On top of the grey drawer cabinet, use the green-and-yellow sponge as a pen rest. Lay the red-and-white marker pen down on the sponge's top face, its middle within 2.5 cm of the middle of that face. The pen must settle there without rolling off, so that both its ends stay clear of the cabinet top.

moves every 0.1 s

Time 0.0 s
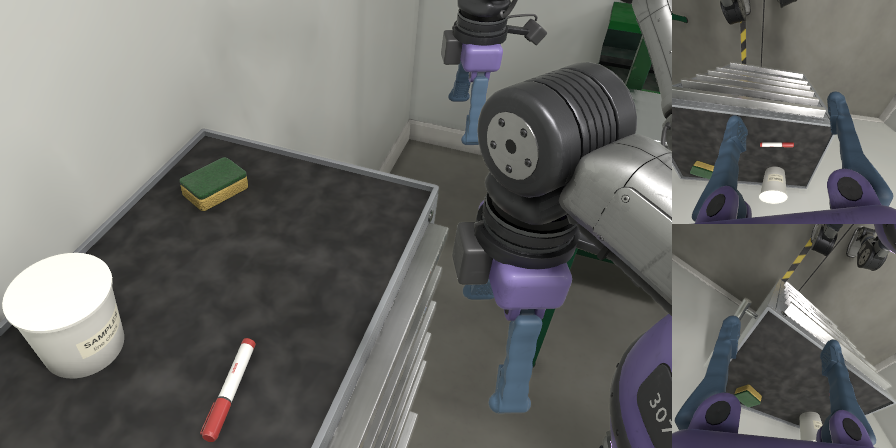C542 R548621437500600500502500400100e615579479 L534607327500600500502500400100e577567261

hold
hold
R500500501500501500500
R501500503499502500500
R501500504498503501500e506502503
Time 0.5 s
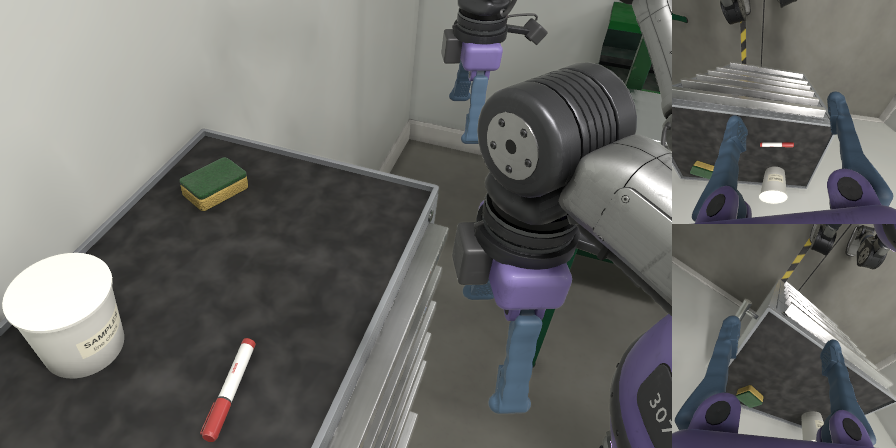C542 R548621438500600499499499400100e616580480 L534607327500600500502500400100e577567261

R501500506497505502500e509502503
R501500507496506502500e510503504
R502500508496507502500e511505505
R502501509495508502500e512506506
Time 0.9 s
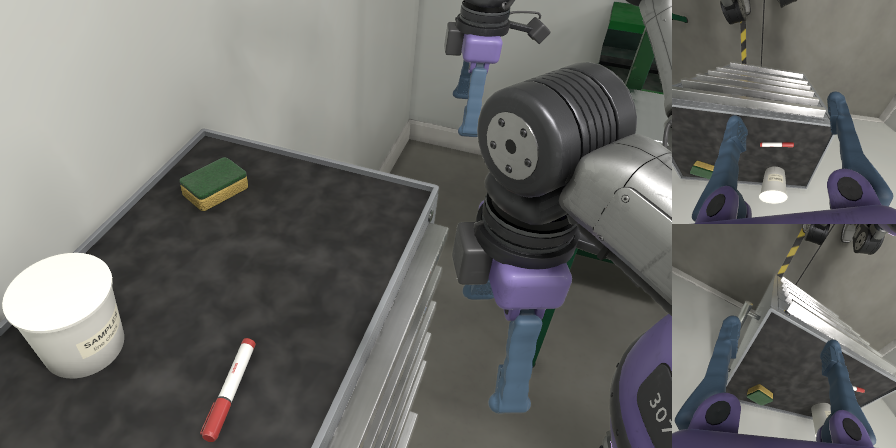C542 R549621441496600493490493401100e620581482 L534607327500600500502500400100e577567261

R502502510494509502500e513508506
R502502511493510502500e514509507
R502502511492510502500e515511507
R502503510491511502500e515513508
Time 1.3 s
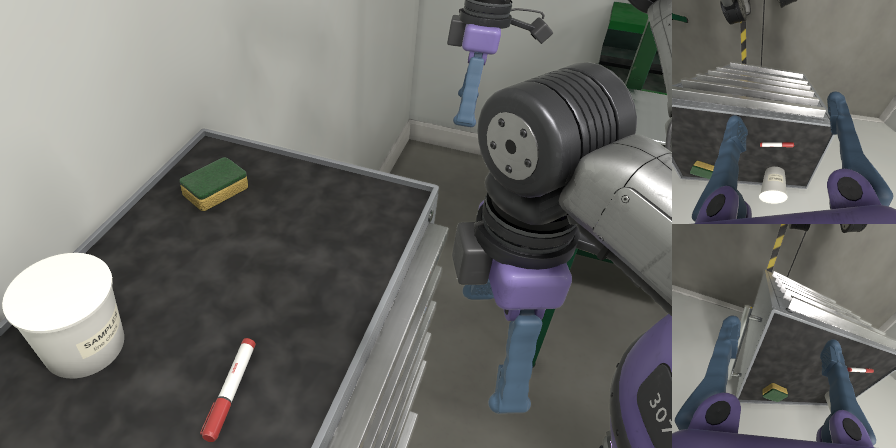C542 R550622446491598482475480405100e626585485 L534607327500600500502500400100e577567261

R501505509490511502500e515515508
R500506508489511502500e515517509
R499506507488512502500e514519509
R499507505487512502500e512521508
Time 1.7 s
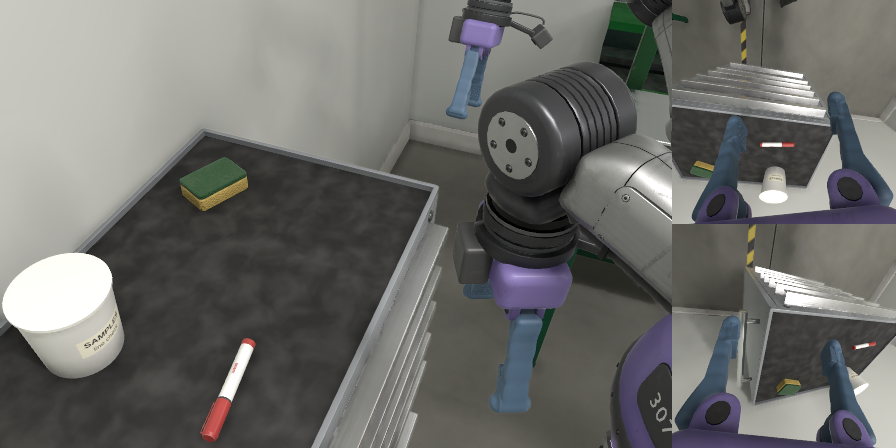C542 R550625449483593467460463416100e633593489 L534607327500600500502500400100e577567261

R498508502486511501500e510523508
R496508499486510501500e507523507
R494508496485509500500e504524507
R493508493485508499500e501526507
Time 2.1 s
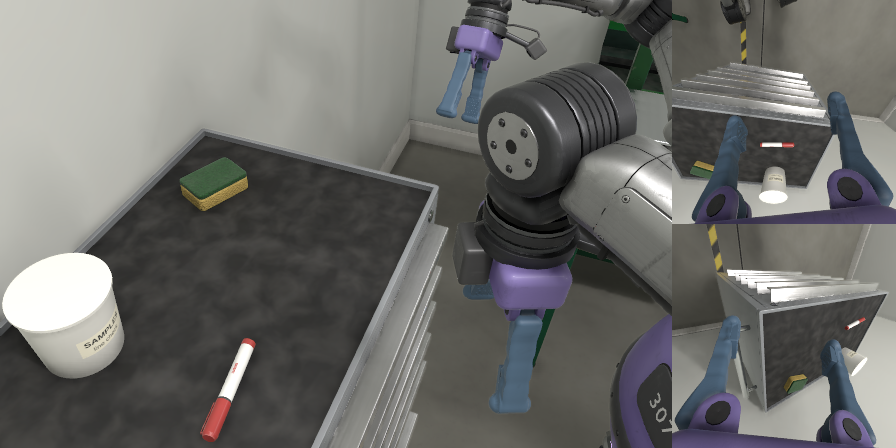C542 R548628448476583450449445434100e636604492 L534607327500600500502500400100e577567261

R491507490485508499500e498525506
R489507486484507499500e495525505
R488505483484505498500e491523504
R488504480485504497500e487521503
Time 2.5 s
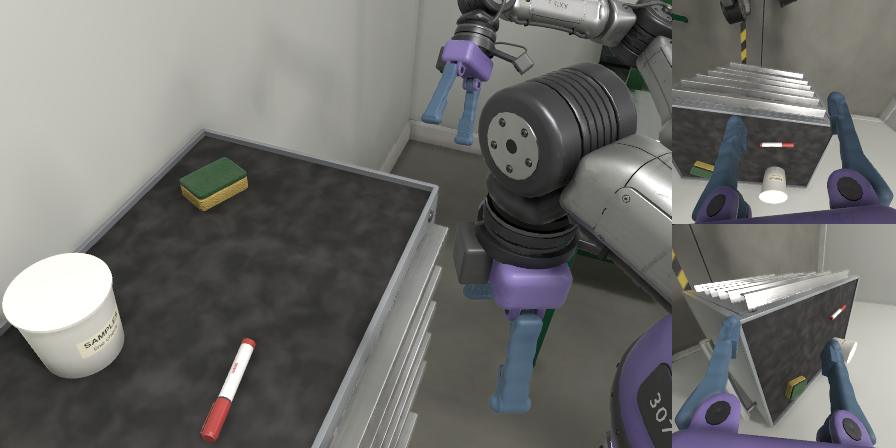C542 R543631442472570434442433454100e634615494 L534607327500600500502500400100e577567261

R488502476486504497500e485520503
R487500473487503496500e483517501
R487499472488502496500e481512500
R488499471488501495500e480511499
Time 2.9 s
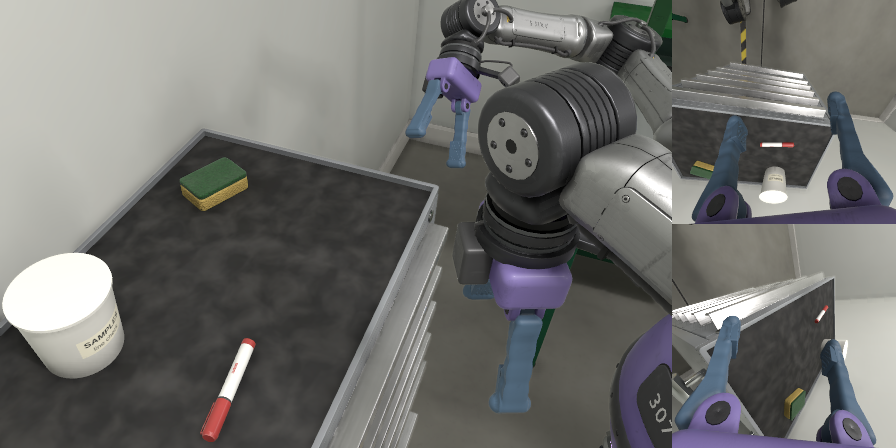C542 R537631430473557422436429470100e626622495 L534607327500600500502500400100e577567261

R489496469490500495500e477510499
R490495469492500495500e478503497 Le499499499
R491495469493500495500e479497497 Le499502499
R492493466493499494500e477494496 Le499503500
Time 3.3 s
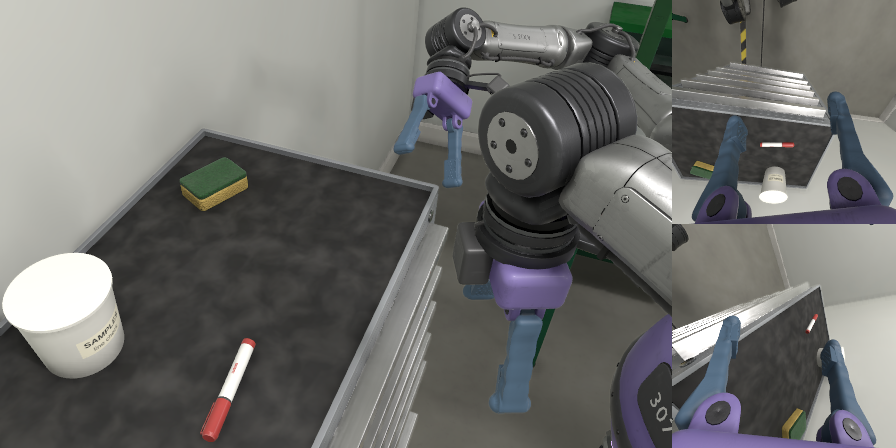C542 R533629417478549416431431478100e617625494 L534607327500600500502500400100e577567261

R492493466495499493500e477492494
R494495471497500494500e481490494
R496496474498501494500e485488495
R496495477499501495500e486486495
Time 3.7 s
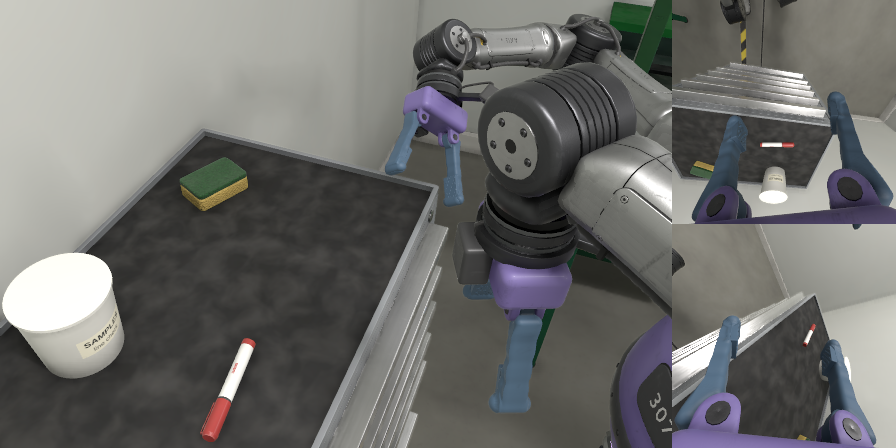C542 R530627404482547414424438481100e608620492 L534607327500600500502500400100e577568261

R496496479500501495500e485487494
R497497481500501495500e489486495
R498497484501502496500e492483495
R498497487502502497500e494482495
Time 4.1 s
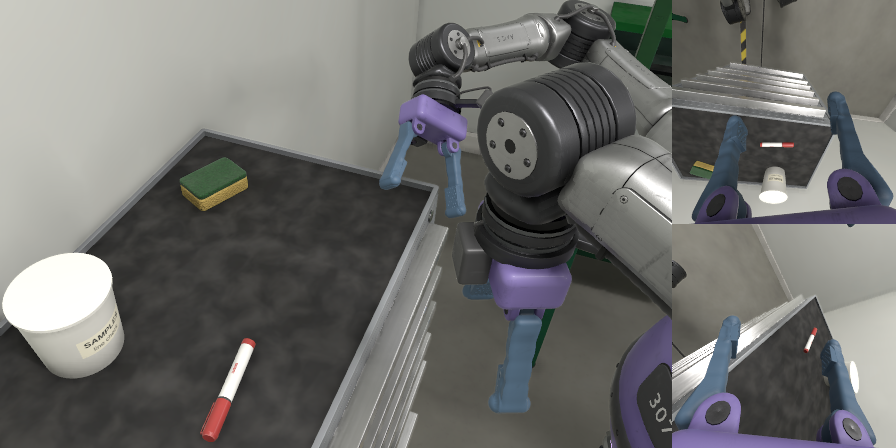C542 R529625396484549415420443482100e602613489 L534607327500600500502500400100e577568261

R498498489502502497500e494485495
R497499491502503497500e495486495
R497499493502503497500e497486496
R498498494501503498500e499487496
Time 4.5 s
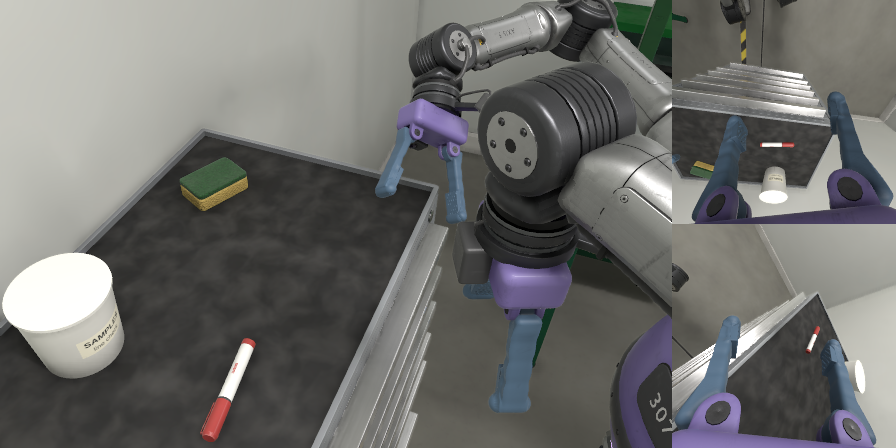C542 R528625392483552417416447484100e600607487 L534607327500600500502500400100e577567261

R498499496501503498500e500489497
R498500498502502498500e500489497
R498499499501502499500
R499499499501502499500
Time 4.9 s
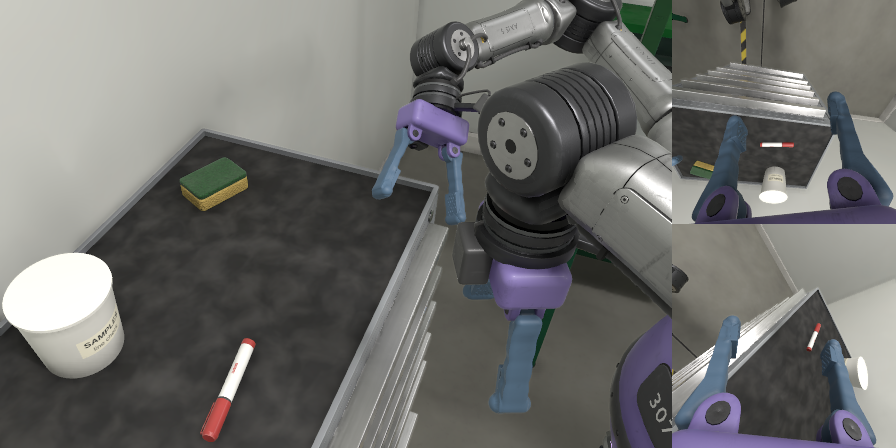C542 R527624391481554418415450487100e600602486 L534607327500600500502500400100e577568261

R500500499
hold
hold
R499500499500500500460
R495501497500501499460
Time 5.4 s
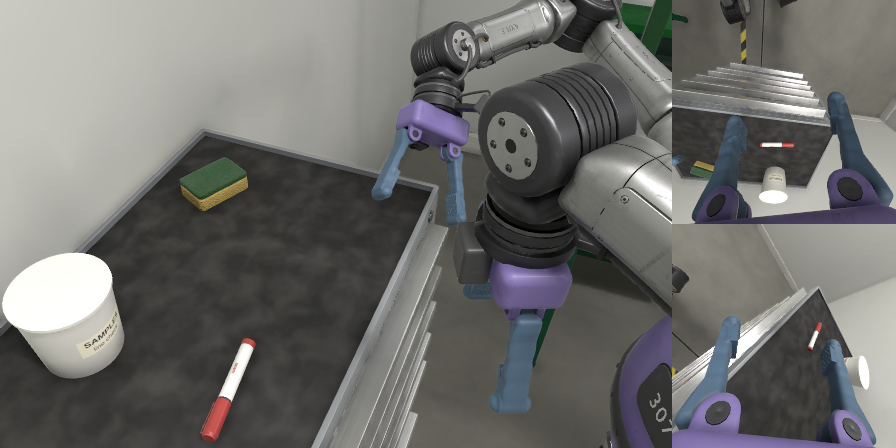C542 R527624391481555419414450487100e599602485 L534607327500600500502500400100e577568261

R490502494501502498460e492490493
R482504488502504496460
R473505481502506494500
R465507476502507492500
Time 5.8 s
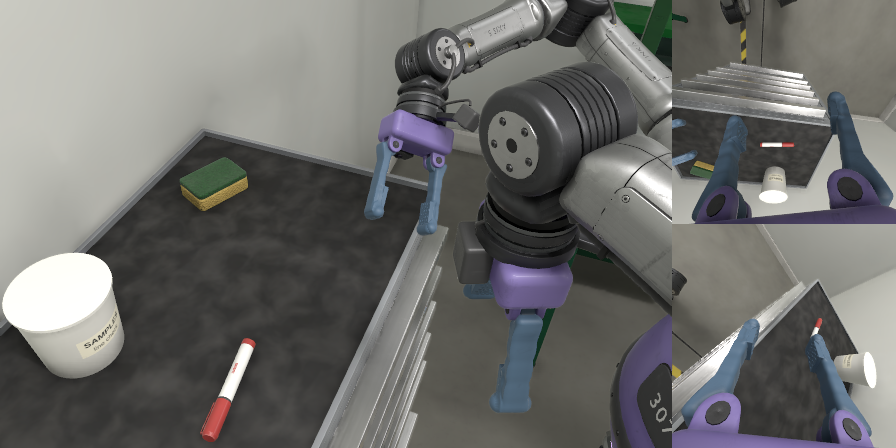C542 R519626385480558421411456490059e592596480 L534607327500600500502500400100e577568261

R460508473503508491500
R459509472503508490500e463484461
R458509471502509490500e464488458
R458510472501509490500e466494457
